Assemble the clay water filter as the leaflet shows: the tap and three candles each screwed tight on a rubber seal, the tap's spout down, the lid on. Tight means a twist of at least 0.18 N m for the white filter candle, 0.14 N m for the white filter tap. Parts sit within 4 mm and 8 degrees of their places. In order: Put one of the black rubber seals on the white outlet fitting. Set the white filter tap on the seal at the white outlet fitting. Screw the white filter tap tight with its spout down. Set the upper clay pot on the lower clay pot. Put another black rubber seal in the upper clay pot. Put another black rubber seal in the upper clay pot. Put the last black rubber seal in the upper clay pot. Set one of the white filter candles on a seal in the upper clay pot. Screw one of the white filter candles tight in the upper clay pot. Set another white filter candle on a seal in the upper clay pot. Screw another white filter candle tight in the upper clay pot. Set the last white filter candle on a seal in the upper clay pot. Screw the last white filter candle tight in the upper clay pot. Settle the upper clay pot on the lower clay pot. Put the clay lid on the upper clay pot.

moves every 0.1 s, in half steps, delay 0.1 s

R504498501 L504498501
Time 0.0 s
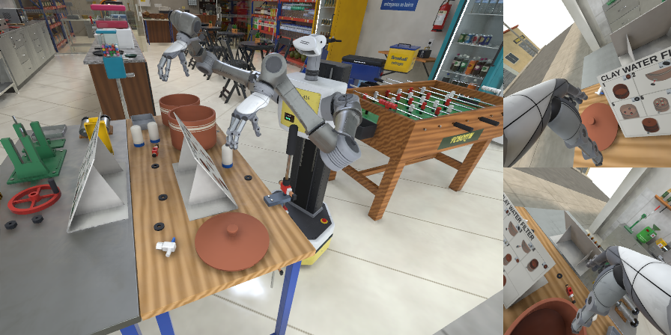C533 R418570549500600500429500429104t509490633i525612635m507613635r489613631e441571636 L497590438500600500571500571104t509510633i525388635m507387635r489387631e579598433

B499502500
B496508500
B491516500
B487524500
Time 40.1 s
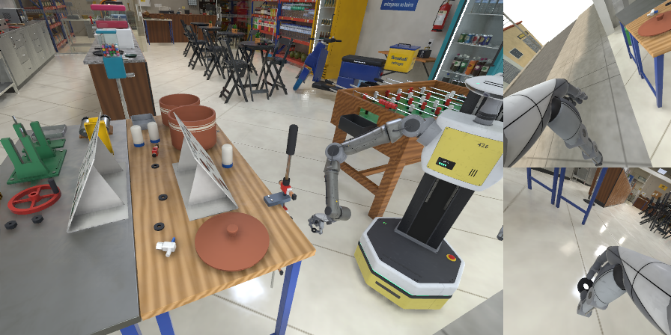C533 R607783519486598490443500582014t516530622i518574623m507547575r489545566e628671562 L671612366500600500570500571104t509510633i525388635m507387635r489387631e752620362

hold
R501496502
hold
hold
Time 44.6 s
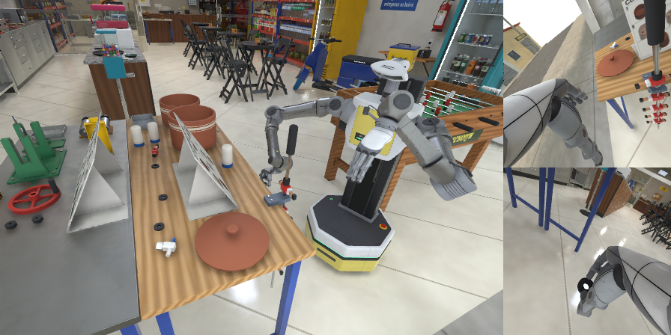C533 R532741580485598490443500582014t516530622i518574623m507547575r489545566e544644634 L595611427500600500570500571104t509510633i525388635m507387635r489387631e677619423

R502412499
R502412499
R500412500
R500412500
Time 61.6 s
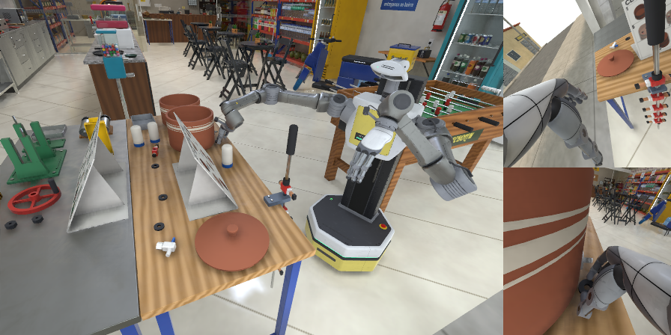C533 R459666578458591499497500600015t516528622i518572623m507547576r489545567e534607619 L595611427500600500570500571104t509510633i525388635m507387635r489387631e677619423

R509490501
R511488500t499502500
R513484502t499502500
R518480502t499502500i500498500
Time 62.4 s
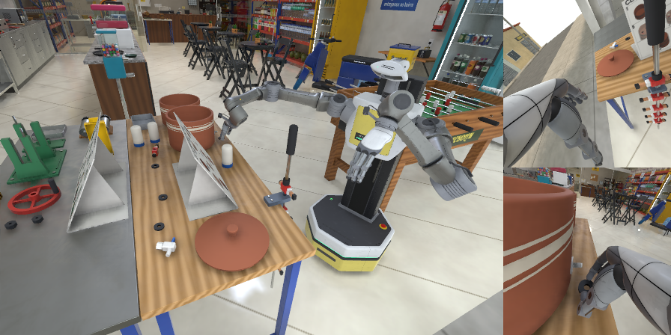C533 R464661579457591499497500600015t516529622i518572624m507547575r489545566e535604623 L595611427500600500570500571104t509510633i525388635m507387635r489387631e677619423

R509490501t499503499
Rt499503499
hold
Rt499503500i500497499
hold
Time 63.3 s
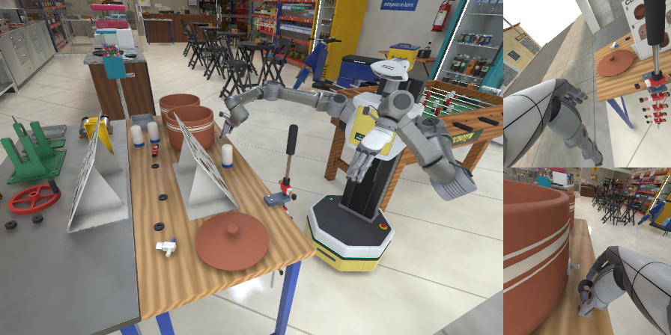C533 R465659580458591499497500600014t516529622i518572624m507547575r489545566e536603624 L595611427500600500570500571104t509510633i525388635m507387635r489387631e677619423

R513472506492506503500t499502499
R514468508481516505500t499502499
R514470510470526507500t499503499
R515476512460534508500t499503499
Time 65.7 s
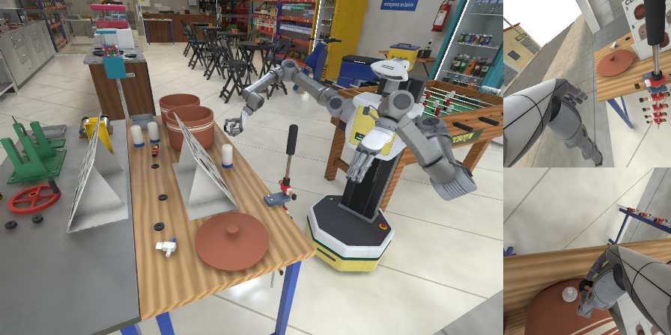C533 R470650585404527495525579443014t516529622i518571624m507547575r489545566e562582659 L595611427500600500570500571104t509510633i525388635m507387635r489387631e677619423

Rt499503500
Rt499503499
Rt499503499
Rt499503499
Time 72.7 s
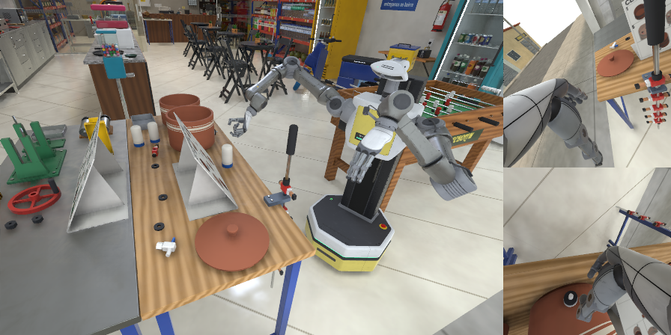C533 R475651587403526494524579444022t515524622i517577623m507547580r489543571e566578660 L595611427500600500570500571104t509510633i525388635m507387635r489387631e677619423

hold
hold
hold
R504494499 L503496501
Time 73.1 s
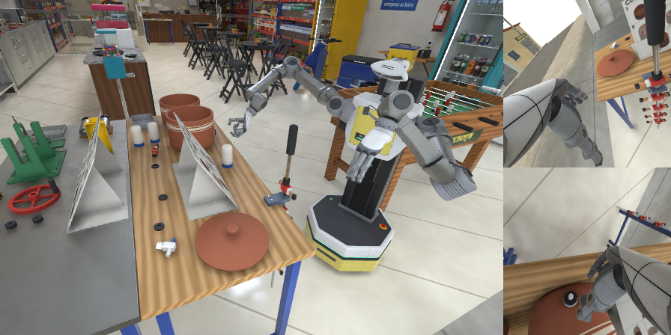C533 R475651587403526494524579444022t515524622i517577623m507547580r489543571e566578660 L595611427500600500570500571104t509510633i525388635m507387635r489387631e677619423

R504488499e496502501 L503490501e498494501
R503482501e496492501 L504482499e498484501
R503474501e496482499 L504474499e500476500
R503466501e496474499 L504468501e498470501
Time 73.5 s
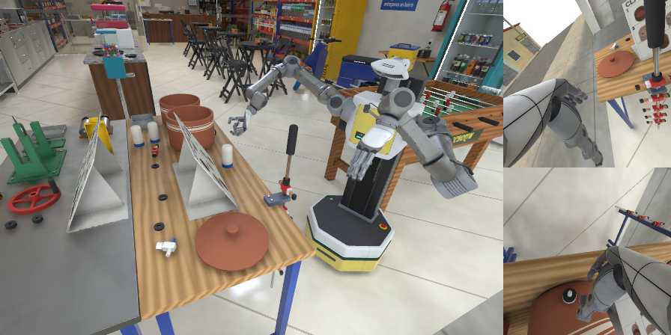C533 R475648587403526494524579444022t515524622i517577623m507547580r489543571e566577661 L595608427500600500570500571104t509510633i525388635m507387635r489387631e677617423

R503458501e496468499 L503460501e498462501
R503452501e497462499 L503452501e496456501
R502446499e499460498 L504448501e496454501
R502452499e497464499 L504454501e496458501
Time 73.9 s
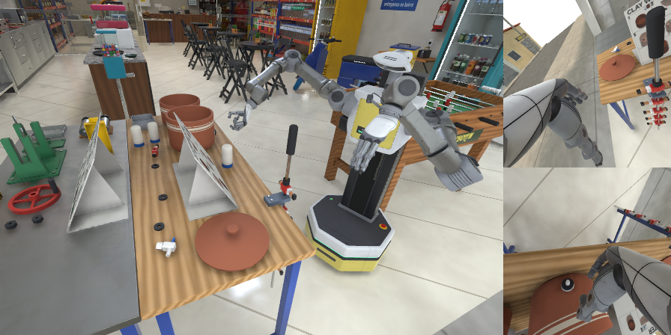C533 R475639587403526494524579444022t515524622i517577623m507547580r489543571e566569661 L595599427500600500571500571104t509510633i525388635m507387635r489387631e676609423

R504458501e496468499 L502460499e498462501
R504460499e496466499 L502460499e498462501
R502462499e495466498 L503462501e498462501
R503458501e496466499 L504460501e498462501
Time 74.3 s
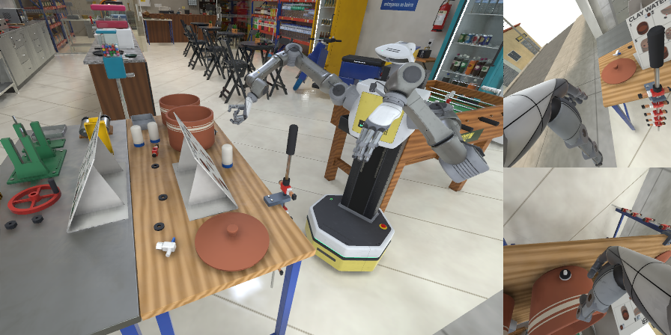C533 R475630587403526494524579444022t515524622i517577623m507547580r489543571e567560661 L595590427500600500570500571104t509510633i525388635m507387635r489387631e676600423

R503456501e496464499 L504456501e498460501
R502456499e495464498 L504458501e498460501
R504460499e495468498 L503462501e498462501
R504460501e496468499 L502462499e498464501
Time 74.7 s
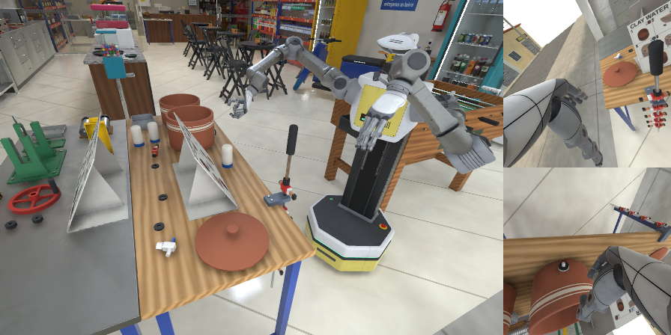C533 R475621587403526494524579444022t515524622i517577623m507547580r489543571e566551661 L595582427500600500570500571104t509510633i525388635m507387635r489387631e676591423

R503460501e496466499 L504460499e498462501
R503460501e495466498 L504460501e498462501
R504460499e495468498 L504460501e498462501
R504458501e496468499 L504460501e498462501
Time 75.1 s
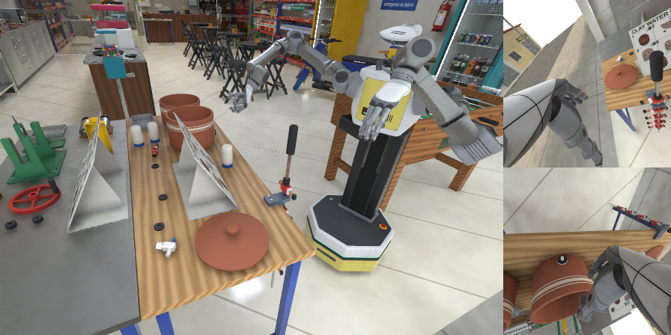C533 R475613587403526494524579444022t515524622i517577623m507547580r489543571e566542661 L595573427500600500570500571104t509510633i525388635m507387635r489387631e676582423

R503456501e496466499 L504458499e498460501
R502456499e495464498 L503458501e498460501
R503460501e495466498 L503460501e498462501
R503458501e496466499 L504460501e496462501
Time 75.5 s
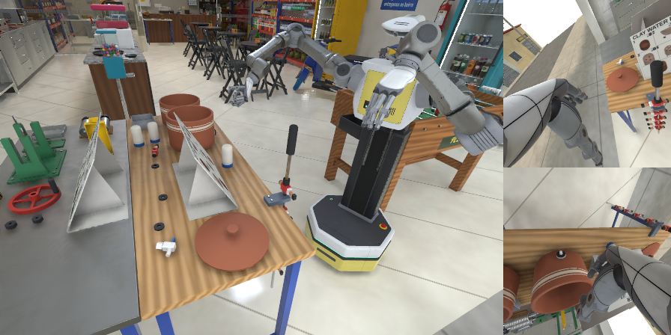C533 R475604587403526494524579444022t515524622i517577623m507547580r489543571e566534661 L595564427500600500570500571104t509510633i525388635m507387635r489387631e676574423

R504456501e496464499 L504458499e498460501
R504456499e495464498 L504456499e498458501
R504456499e495466498 L504458501e498460501
R502458499e495468498 L503460501e498462501
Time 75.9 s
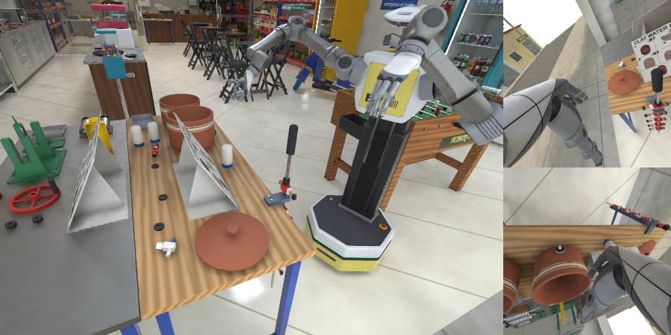C533 R475595587403526494524579444022t515524622i517577623m507547580r489543571e567525661 L595556427500600500570500571104t509510633i525388635m507387635r489387631e676565423

R503462501e495468498 L503462501e498464501
R503464501e494470500 L504464501e498466501
R504458501e494466500 L504460501e498462501
R504454501e495462498 L504456501e498458501
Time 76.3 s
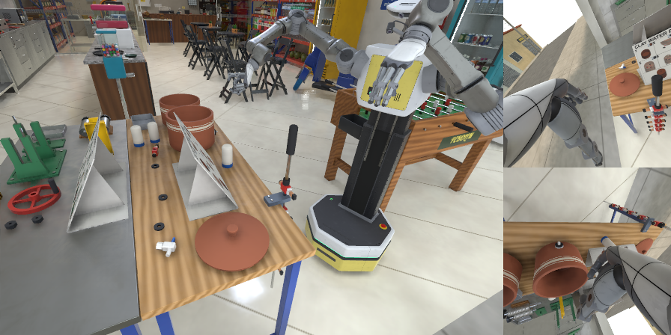C533 R475587587403526494524579444022t515524622i517577623m507547580r489543571e566517661 L595548427500600500570500571104t509510633i525388635m507387635r489387631e676557423

R504456501e495464498 L504458501e498460501
R504462499e493468498 L504464499e498464501
R502470499e490472497 L504472499e500470500
R503480501e492482496 L503482501e500480500
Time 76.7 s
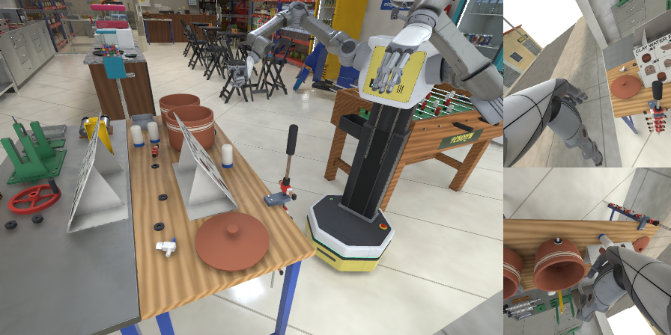C533 R475579587404526494524579444022t515524622i517577623m507547580r489543571e566508661 L595539427500600500570500571104t509510633i525388635m507387635r489387631e676548423

L503490501
R504494501
hold
hold
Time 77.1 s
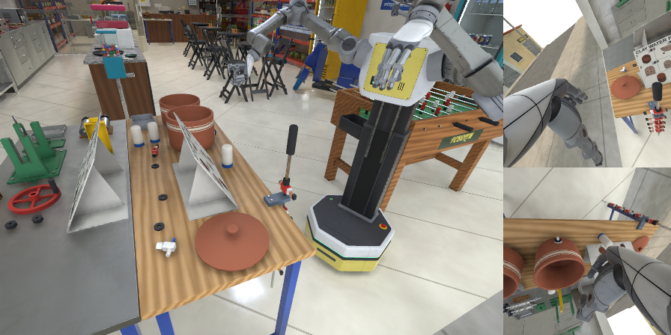C533 R475577587403526494524579444022t515524622i517577623m507547580r489543571e566505661 L595538427500600500570500571104t509510633i525388635m507387635r489387631e677545423

hold
hold
B503501500
B507504500
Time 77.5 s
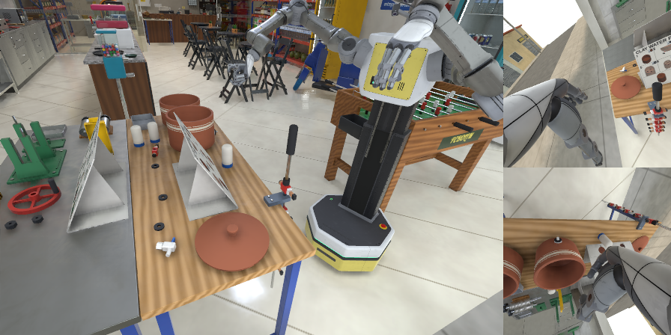C533 R475577587403526494524579444022t515524622i517577623m507547580r489543571e566505661 L595538427500600500570500571104t509510633i525388635m507387635r489387631e677545423

L503500497 B512507500
B517509500
B522512500
B526514500
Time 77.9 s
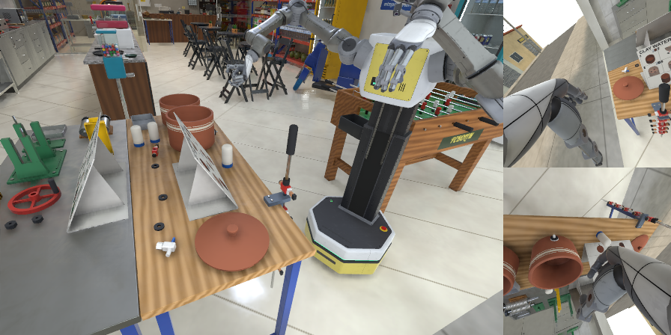C533 R473577581403526494524579444022t515524622i517577623m507547580r489543571e564505655 L593538420500600500570500571104t509510633i525388635m507387635r489387631e675545417

B531517500
B535519500
B539521500
B542523500
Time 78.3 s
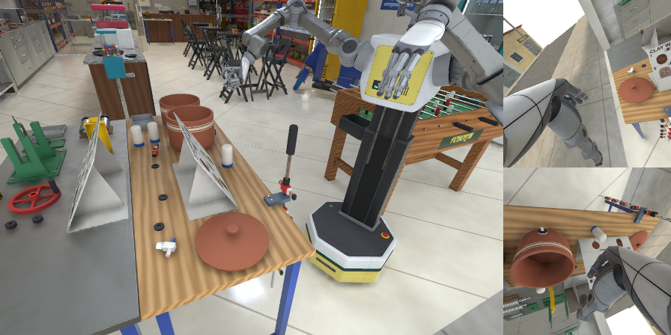C533 R469577565403526494524579444022t515524622i517577623m507547580r489543571e560505641 L589538405500600500570500571104t509510633i525388635m507387635r489387631e671545403

B545525500
B549527500
B552528500
B553529499
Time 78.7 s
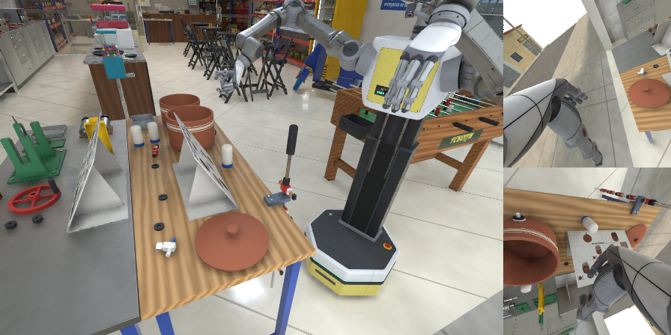C533 R462577543403526494524579444022t515524622i517577623m507547580r489543571e554505619 L583538383500600500570500571104t509510633i525388635m507387635r489387631e665545381

B555530500
B556530500
B557531500
B557532500
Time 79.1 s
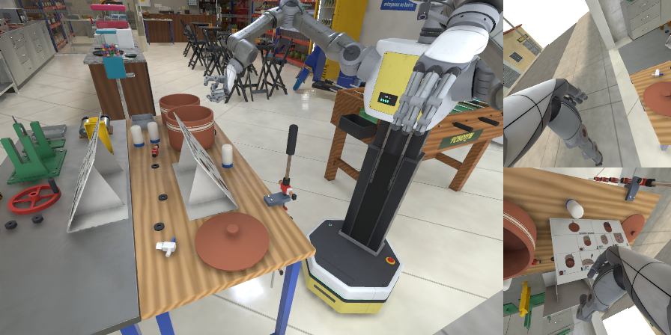C533 R454577517403526495524579444022t515524622i517577623m507547580r489543571e546505593 L574538356500600500571500571104t509510633i525388635m507387635r489387631e657545355

B558531500
B557531500
B556531500
B554530500
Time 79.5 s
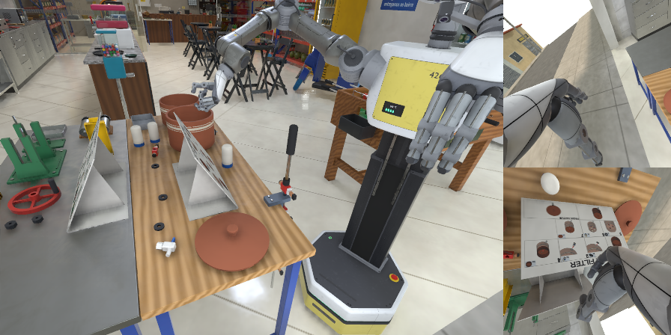C533 R446577489404526495524579444022t515524622i517577623m507547580r489543571e539505566 L566538329500600500571500571104t509510633i525388635m507387635r489387631e649545328

B553528500
B551527500
R503498501 B548526500
B545525499
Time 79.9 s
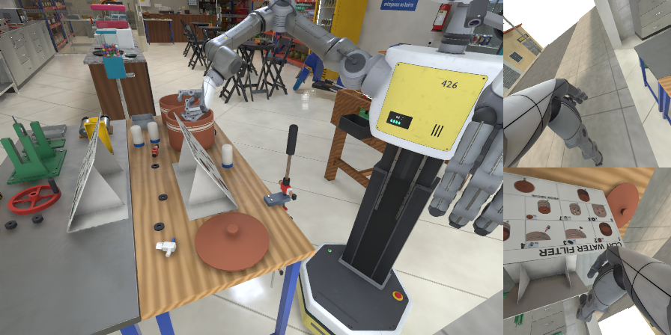C533 R439577464403526495524579444022t515524622i517577623m507547580r489543571e531505540 L559538304500600500571500571104t509510633i525388635m507387635r489387631e641545302

B542523499
B538521500
B534519500
B530516500
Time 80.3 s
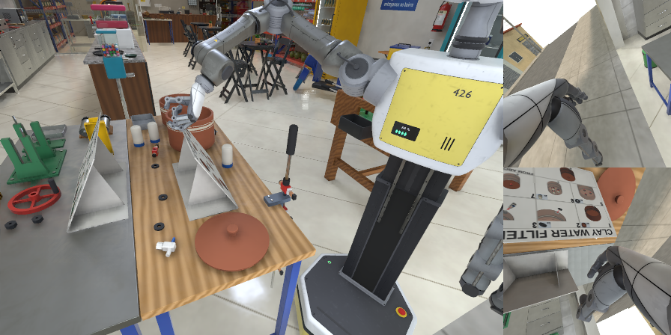C533 R433577445403526495524579444022t515524622i517577623m507547580r489543571e526505520 L553538284500600500571500571104t509510633i525388635m507387635r489387631e635545282

B526514500
B521511500
B516509500
B511506500
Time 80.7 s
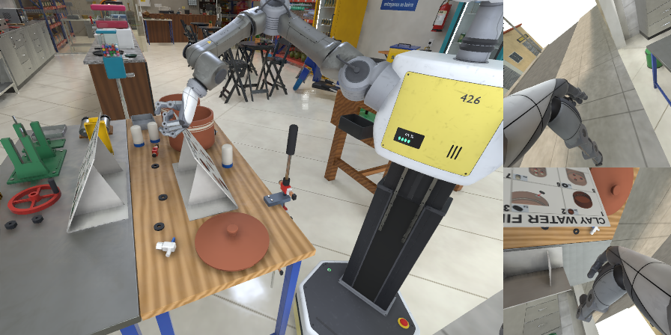C533 R430577435403526495524579443022t515524622i517577623m507547580r489543571e522505508 L550537274500600500571500571104t509510633i525388635m507387635r489387631e632545269

B506504500
hold
hold
hold
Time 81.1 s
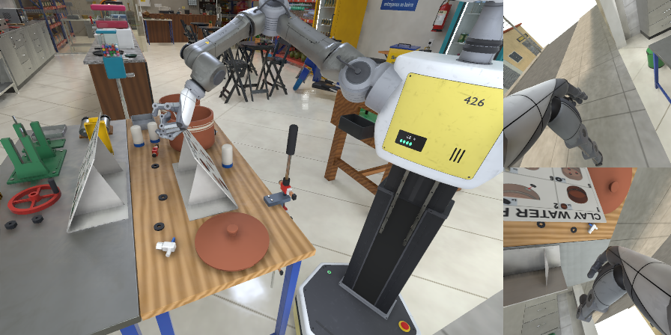C533 R429577431403526495524579444022t515524622i517577623m507547580r489543571e520505504 L550538270500600500571500571104t509510633i525388635m507387635r489387631e631546266

hold
hold
hold
hold
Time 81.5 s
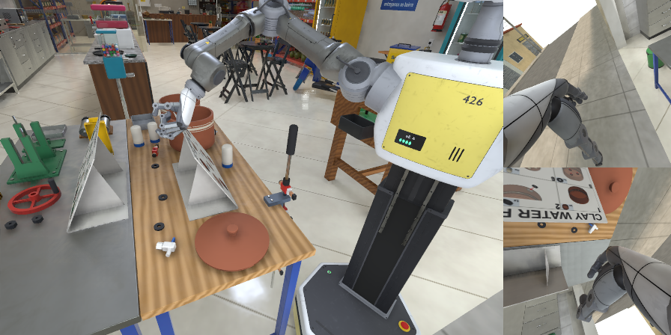C533 R429577431403526495524579444022t515524622i517577623m507547580r489543571e520505504 L549538271500600500571500571104t509510633i525388635m507387635r489387631e631546266

hold
hold
hold
hold
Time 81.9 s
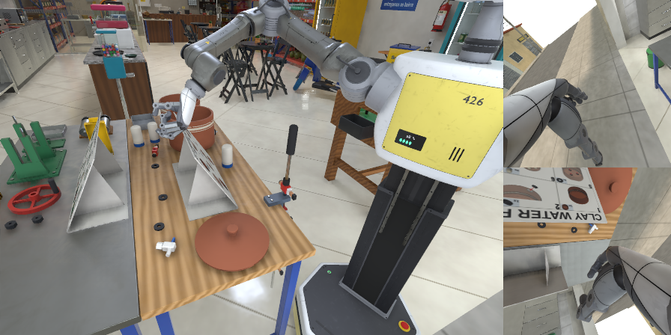C533 R429577431403526495524579443022t515524622i517577623m507547580r489543571e520505504 L549537271500600500571500571104t509510633i525388635m507387635r489387631e631546266

Rt500499502i500503503
Rt498491508i499513509
Rt496479512i499525512
Rt495471509i500529507
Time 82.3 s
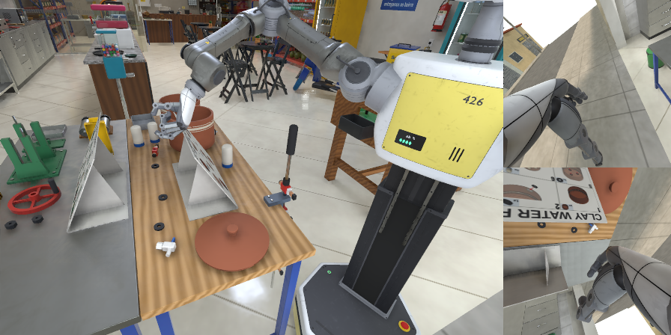C533 R429577431403526495524579444032t514519627i516586630m507547580r489543571e520505504 L549538271500600500571500571104t509510633i525388635m507387635r489387631e631546266

Rt496475503i501518502
Ri501510499
hold
hold
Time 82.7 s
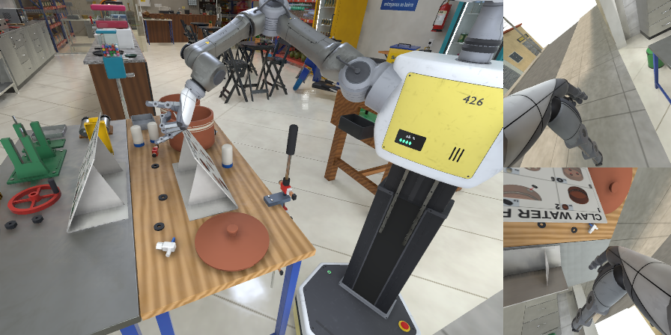C533 R429577431403526495524579444072t509491633i517612634m507547580r489543571e520505504 L549538271500600500571500571104t509510633i525388635m507387635r489387631e631546266

hold
hold
R504500494504496499500t501504501i500498501
R505504490511490496500t501507501i499495501
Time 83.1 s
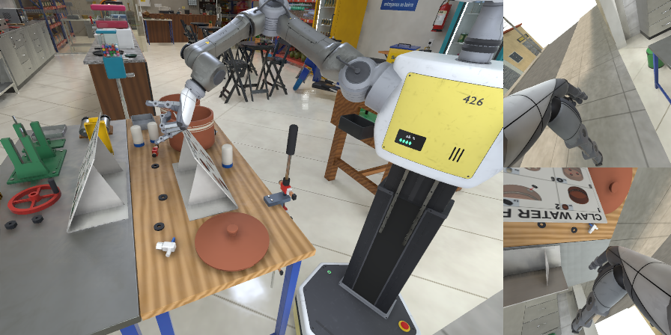C533 R429577431404526494524579444072t509490633i517610635m507547580r489543571e520505504 L549538271500600500571500571104t509510633i525388635m507387635r489387631e631546266

R506512481523480492500t502510500i500491500
R507518472532470488500t502510500i500490500
R506522464539460484500t502510500i500490500
R506526457544456482500t502510500i500491500
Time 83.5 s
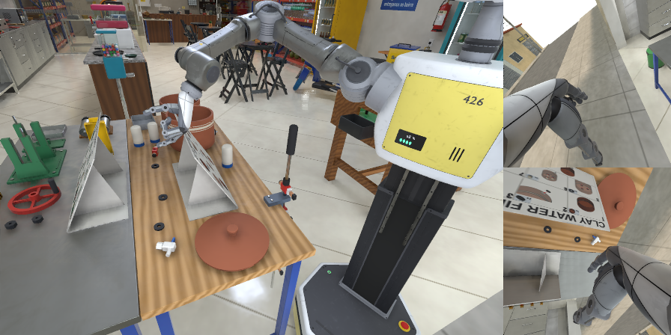C533 R430581426408535483539586466055t511502634i517600636m507547580r489543571e516510503 L549537271500600500571500571104t509510633i525388635m507387635r489387631e631546266

R506528453548454480500t502510500i500490500
R506526451549454482500t502510500i500490500
R504526454549454482500t500499500i500499500
R504526454549454482500t500504500i500496500m500500499r500500499
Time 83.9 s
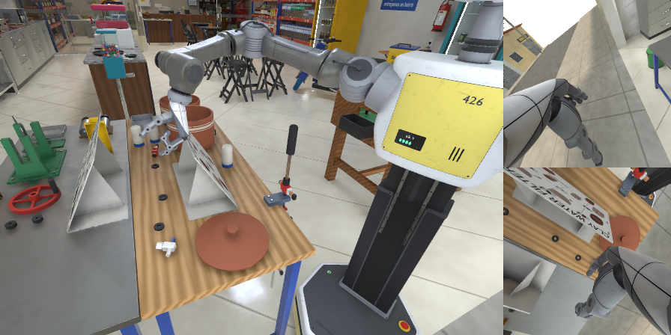C533 R432588416424556468555582514038t513514634i516588636m507547580r489543571e505523494 L549538271500600500571500571104t509510633i525388635m507387635r489387631e631546266

R506528451551454481500t500499500i500499500m499500500r500500501
R505530449551454481500t501503500i500496500m499500500
R502534448551456481500t501502500i500496500m500500501r500500501
R502536448550456484500
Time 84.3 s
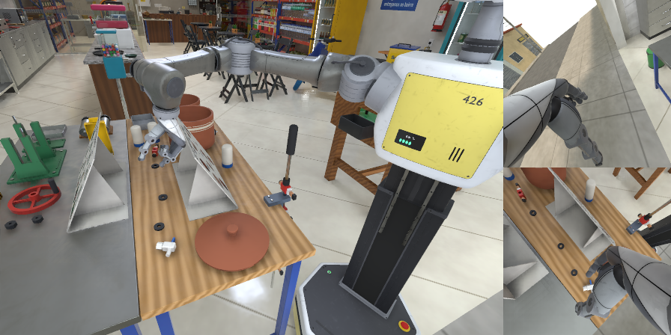C533 R433596405446578469552560561036t513514634i516586636m506547580r489543572e493534476 L549538271500600500571500571104t509510633i525388635m507387635r489387631e631546266

R504538447550454484500t501502500
R504538447550454484500t501503500
R505540449548456485500
R506544453545460488500t500501500i500497500m500500499e492510390
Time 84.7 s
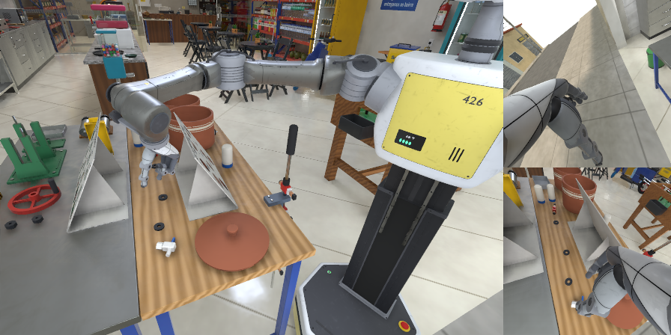C533 R434605395467593484531526592032t513517634i516583636m507547581r489543572e486540452 L549538271500600500571500571104t509510633i525388635m507387635r489387631e631546266

R505552462537468491500t500505500i500493499m500500497r500500497e499508404
R501558474525476493500t500501500i500500499m500500499r500500499
R502568487514486497500i500502500m500500501r500500501
R503578497r500500502
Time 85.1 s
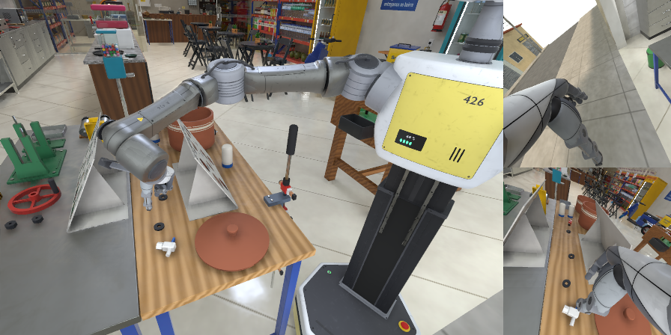C533 R435618388477597501510501599027t514520634i517580635m507547579r489543570e486544432 L549538270500600500571500571104t509510633i525388635m507387635r489387631e631545266

R502580499r500500501
R503580501501500502500
R504572501
R504560499
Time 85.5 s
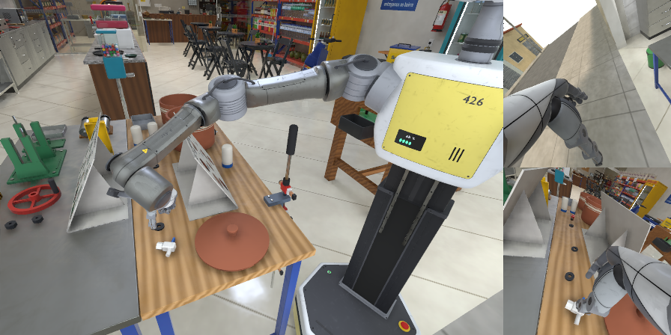C533 R435636388477597503509500600030t513519634i516582636m507547580r489543572e487554426 L549538271500600500571500571104t509510633i525388635m507387635r489387631e631545266

R504544501
R504528501
R503514501
R503504501
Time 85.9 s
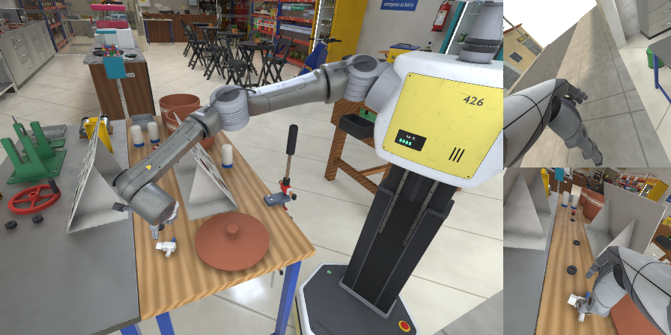C533 R435645388476597502509500600030t513519634i516582636m507547580r489543572e489560423 L549537271500600500571500571104t509510633i525388635m507387635r489387631e631545266

hold
hold
hold
hold
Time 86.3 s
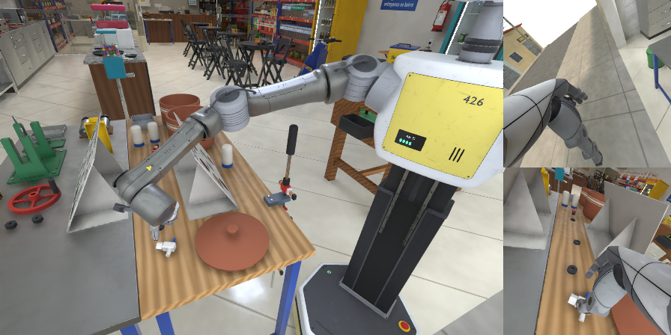C533 R435645388476597502509500600030t513519634i516582636m507547580r489543572e489560423 L549537271500600500571500571104t509510633i525388635m507387635r489387631e631545266

hold
R504498499
hold
hold
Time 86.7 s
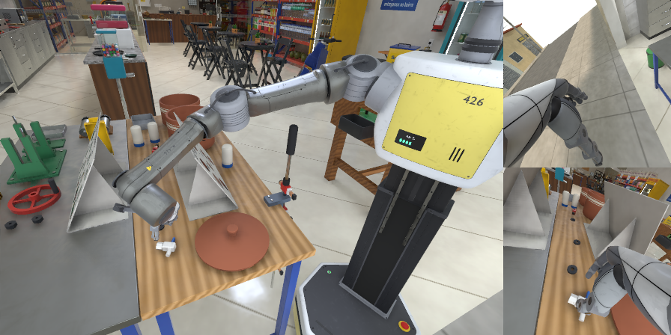C533 R435645388476597502509500600030t513519634i516582636m507547580r489543572e489560423 L549537271500600500571500571104t509510633i525388635m507387635r489387631e631545266

hold
hold
hold
R504512499
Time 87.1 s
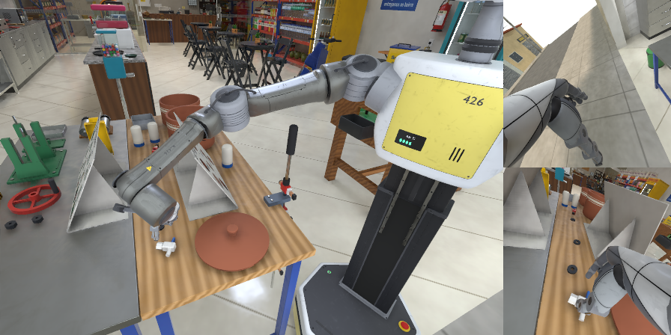C533 R435645388476597502509500600030t513519634i516582636m507547580r489543572e489560423 L549537271500600500571500571104t509510633i525388635m507387635r489387631e631545266

R506528498500498500500
R508546497
R508558497
R508554497
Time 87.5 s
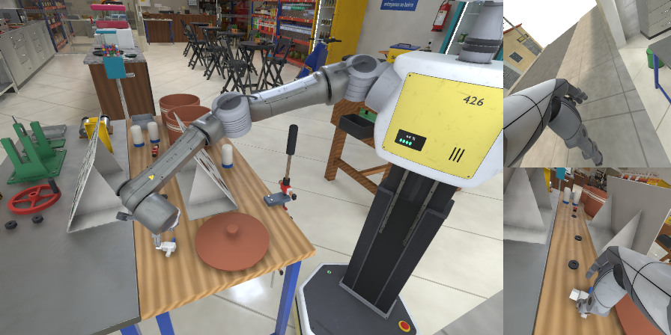C533 R436653387477597502509500600030t513519634i516582636m507547580r489543572e490564421 L549537271500600500571500571104t509510633i525388635m507387635r489387631e631545266

R506540498499498503500
R506528500
R504520501
R502514499500500500500
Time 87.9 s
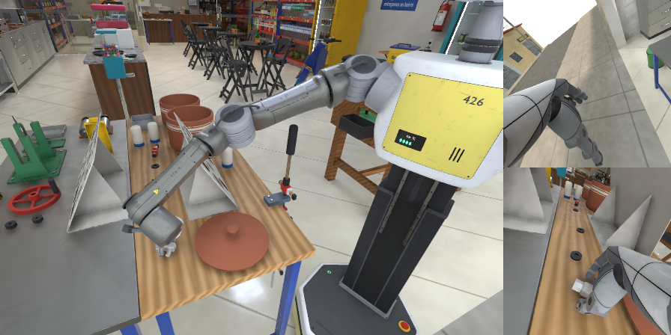C533 R436662387476597502508500600030t513519634i516582636m507547580r489543572e493570417 L549537271500600500571500571104t509510633i525388635m507387635r489387631e631545266

R502510499
hold
hold
hold
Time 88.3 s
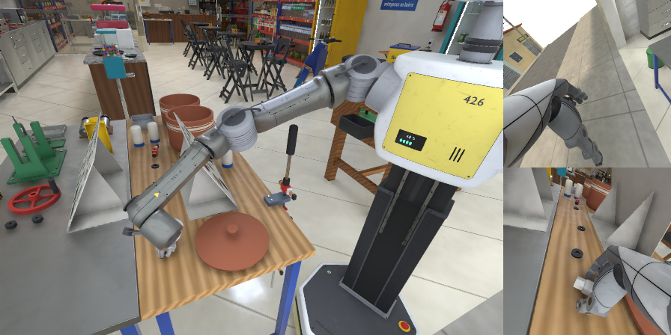C533 R436664386476597502508500600029t513519634i516582636m507547580r489543572e494572415 L549537271500600500571500571104t509510633i525388635m507387635r489387631e631545266

Rt500501500i500498500
Rt501504500i500495500
hold
Ri500495500
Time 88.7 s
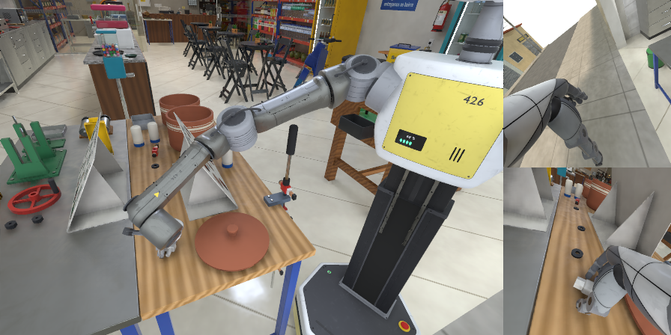C533 R436664386476597501508500600027t514520634i517580636m507547580r489543572e494572415 L549538271500600500571500571104t509510633i525388635m507387635r489387631e631545266

Rt501504500i500495500
Ri500494500
Rt501504500
R504500501t501504500i500494499
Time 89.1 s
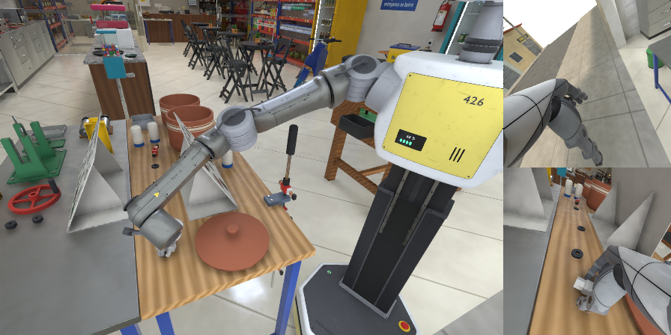C533 R436664387476597502508500600021t514524634i517575636m507547580r489543572e494572415 L549537271500600500571500571104t509510633i525388635m507387635r489387631e631545266

Ri500494499
Rt501504500i500494500
hold
Rt501504500i500496500
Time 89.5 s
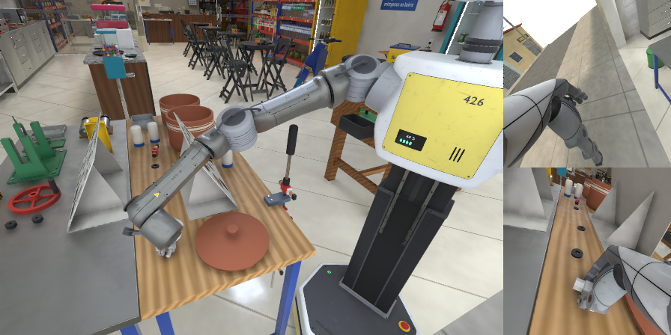C533 R436664386476597501508500600016t515526634i517569635m507547580r489543572e494572415 L549538271500600500571500571104t509510633i525388635m507387635r489387631e631545266

Rt501504500i500494500
Rt500504500
Rt500501500i500499500
R503500501t501513497i502488496m500500498r500500498
